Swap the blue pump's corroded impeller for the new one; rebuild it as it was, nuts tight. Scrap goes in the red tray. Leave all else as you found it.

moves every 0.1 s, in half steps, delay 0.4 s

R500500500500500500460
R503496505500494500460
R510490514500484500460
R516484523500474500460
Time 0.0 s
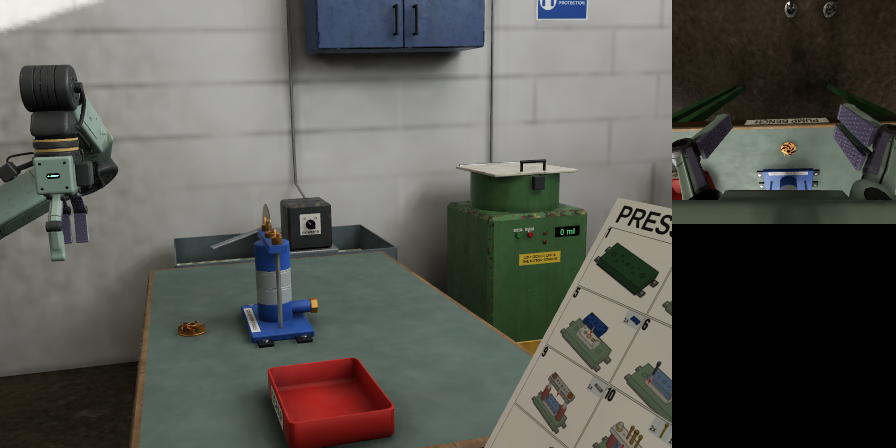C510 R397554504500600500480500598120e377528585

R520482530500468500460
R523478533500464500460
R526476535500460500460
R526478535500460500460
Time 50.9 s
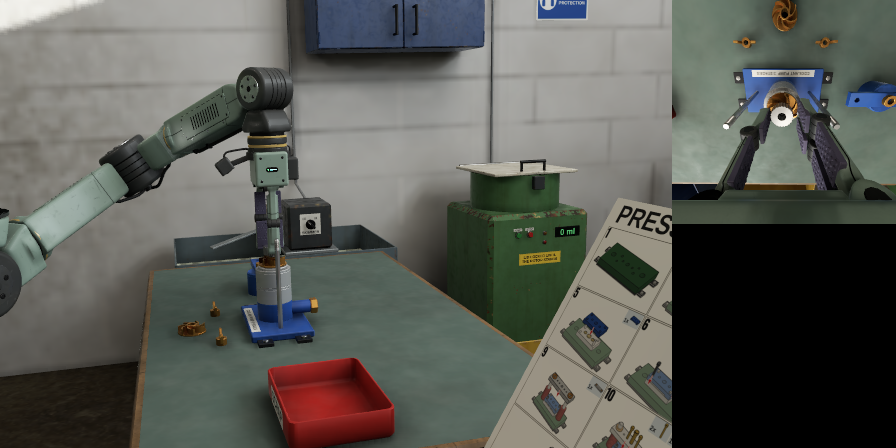C510 R477556526500600499476501597033e407528571

R480498511
R531500523
R561500521
R535500507
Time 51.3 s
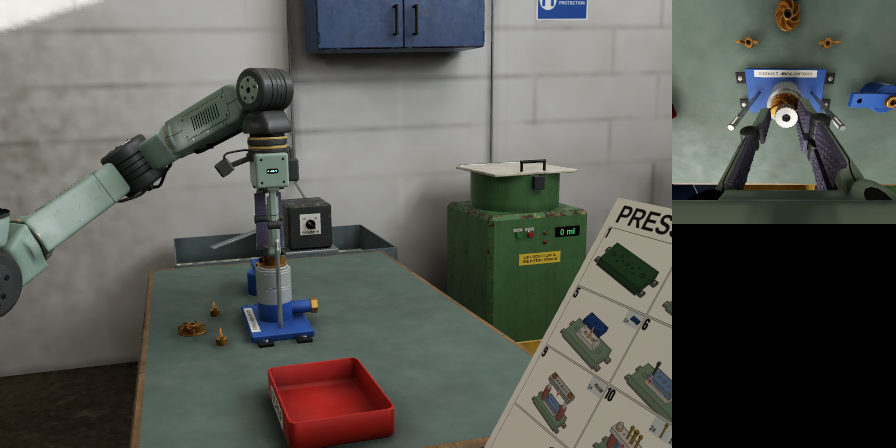C510 R470556523500600500476500597033e401526574

R492500494
R477500490
R490500494
hold
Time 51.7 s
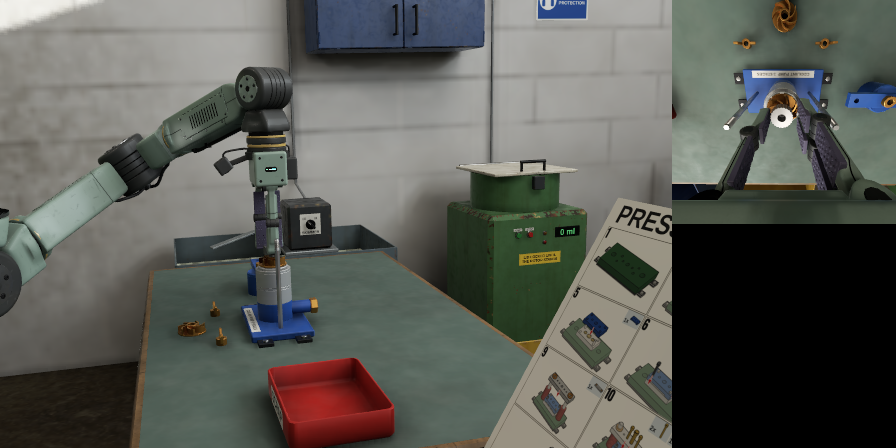C510 R476556525500600499477501597033e405527572

hold
R500498500500500500467
hold
R500500500
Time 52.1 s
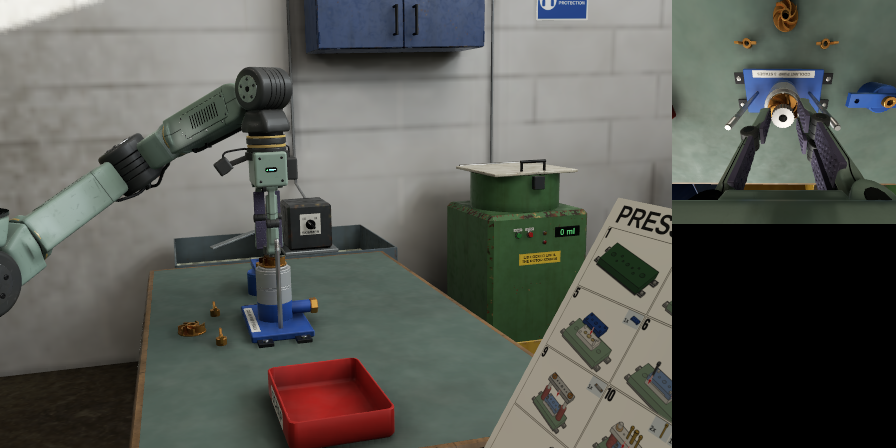C510 R473556524500600500476500597033e404527572

hold
hold
hold
R500500500500492500500
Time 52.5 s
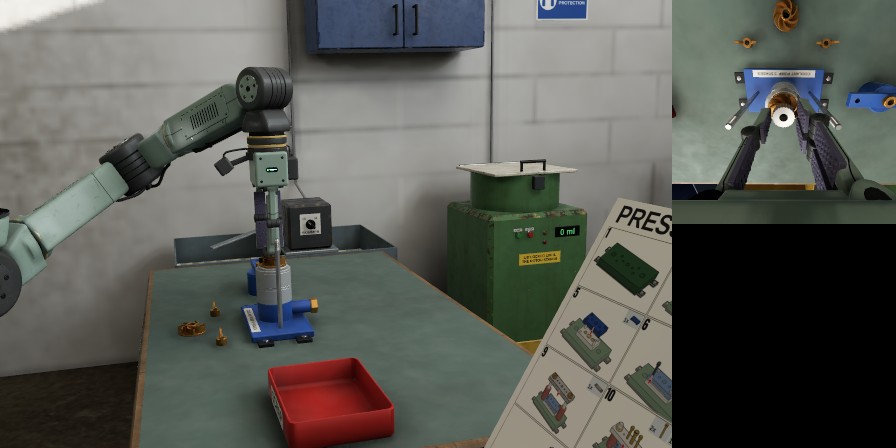C510 R473556524500600499476500597028e404527572

R500500500500456500500
R500500500500418500500
R500500500500398500500e479460489
R500500500500396500500e486474493
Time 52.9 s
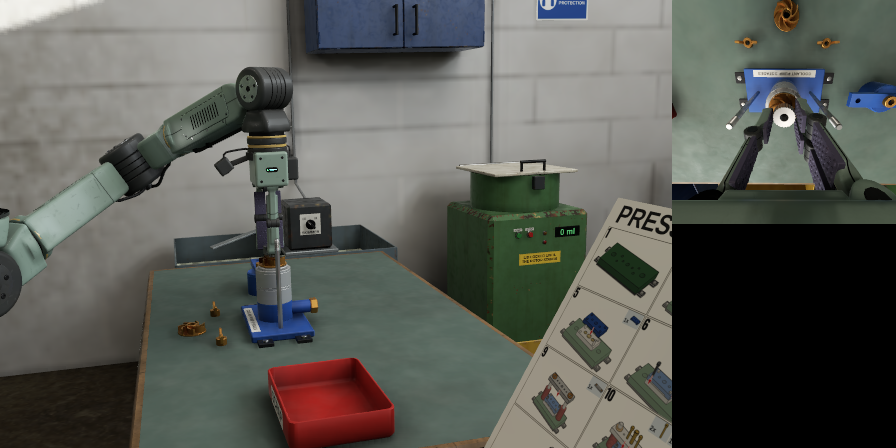C510 R473556524500600499476501597027e404527572

R500500500500394500500e493486496
R500500500500394500500e499498498
R500500500500394500500e499498498
R500500500500396500500e504504501
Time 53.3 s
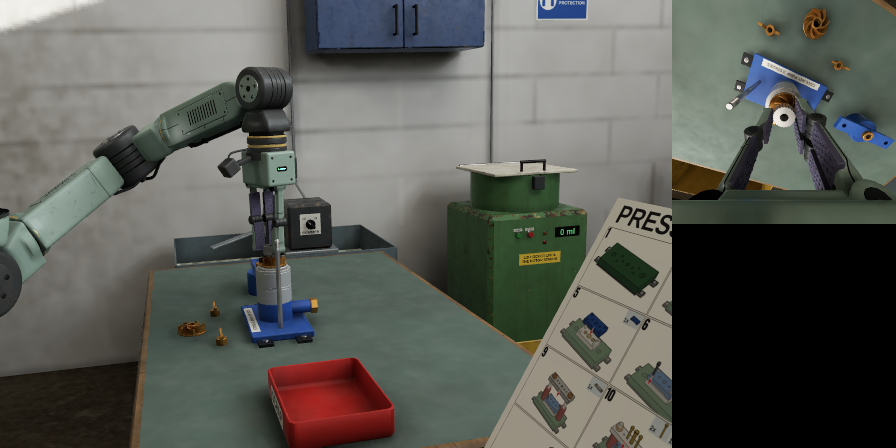C510 R473556524500600500425500567027e400521571

R500500500500396500500e500498500
R500500500500396500500e502500499
R500500500500394500500e500500500
R500500500500396500500e504502499
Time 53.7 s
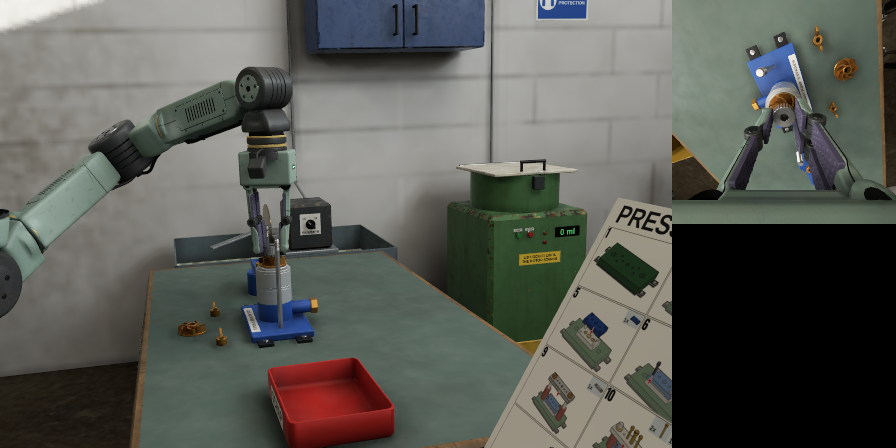C510 R473556524500600500400500494027e400521571

R500500500500394500500e499496498
R500498500500394500500e500500500
R500498500500394500500e498496499
R500498500500394500500e498500501
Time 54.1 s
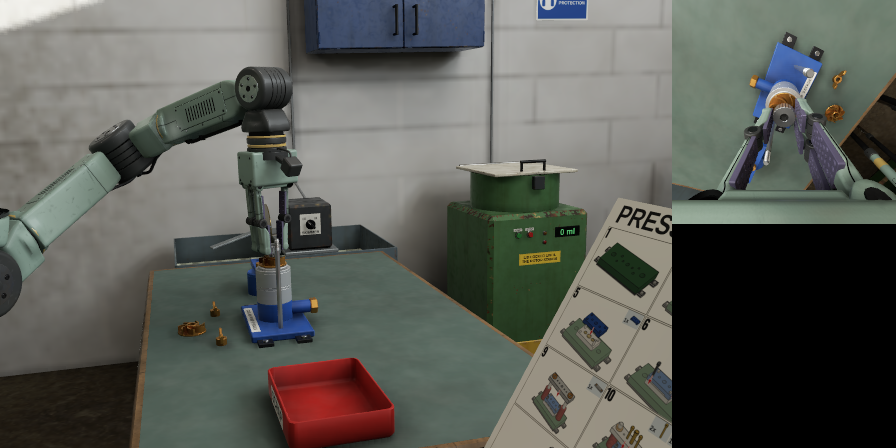C510 R473556524500600500432500426027e400521571

R500498500500396500500e502504501
R500498500500396500500e500500500
R500498500500396500500e498500501
R500498500500392500500e498496499
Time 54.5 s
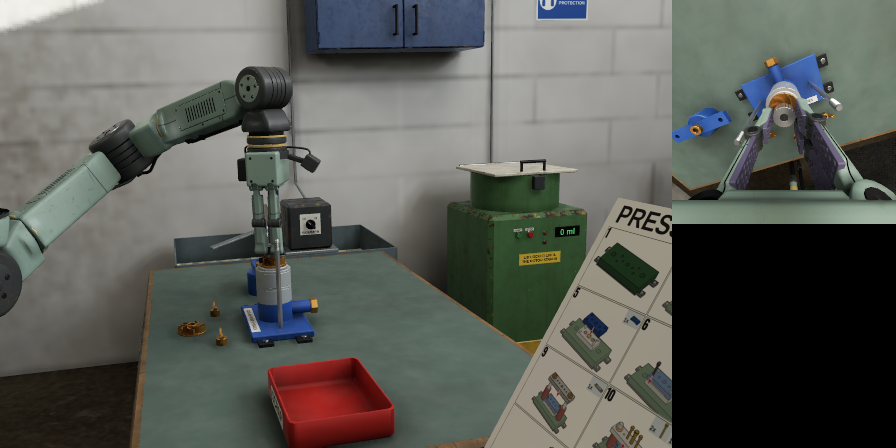C510 R473556524500600500504500400027e400520571

R500498500500394500500e502504501
R500500500500396500500e498496499
R500500500500396500500e500502500
R500498500500396500500
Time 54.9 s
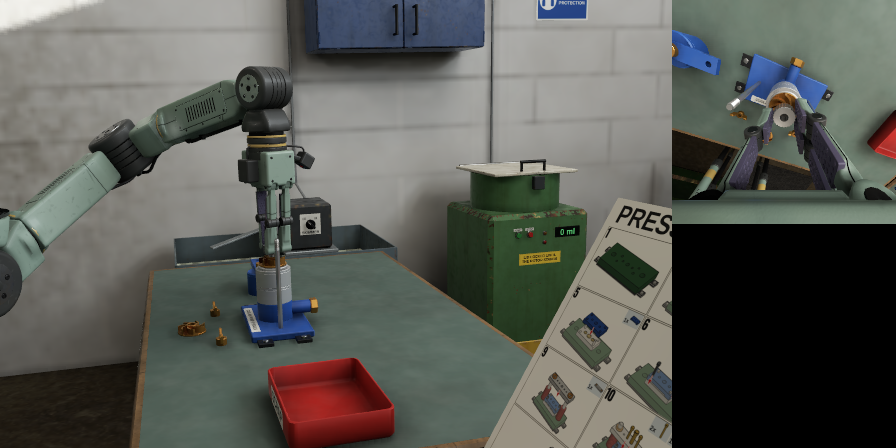C510 R473556524500600500573500432027e400520571

R500500500500394500500e488478493
R500498500500402500500e496492499
R500496500500438500500e505506503
R500496500500478500500
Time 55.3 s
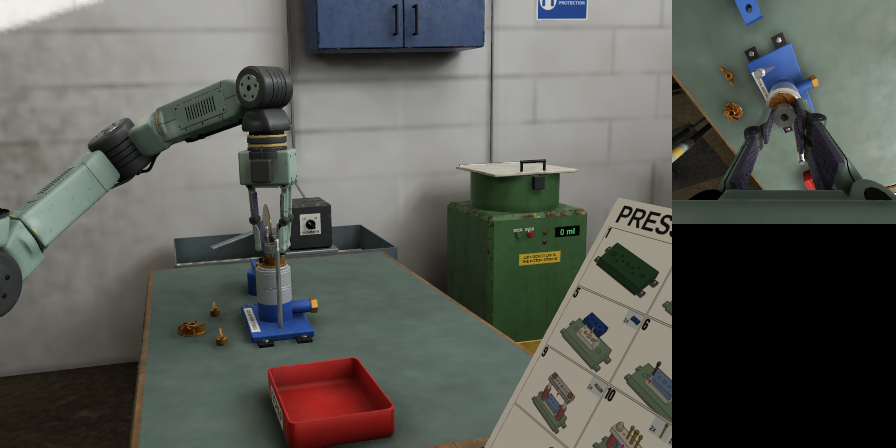C510 R473555524500600500600500504027e400519570

hold
hold
hold
R502472501
